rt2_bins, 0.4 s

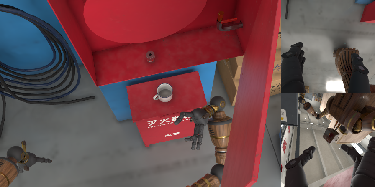R 391 -395 341, -47 84 26, -83 -33 -45, 71, tips 0 -45 145, 23 103 129, 0 43 146, -23 102 129. L 435 370 137, 0 0 -100, 0 -100 0, 126, tips 0 76 145, 23 -74 147, 0 -74 147, -23 -74 147. Camera -59 -301 1929, 39 3 -92, -18 -98 -11

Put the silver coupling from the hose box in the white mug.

0 135 155 122 111 75 109 111 128 128 128 128 128 128 128 128 128 128 128 128 128 128 128 128 128 128 0 128 128 128 128 128 128 128 128 128 128 128 128
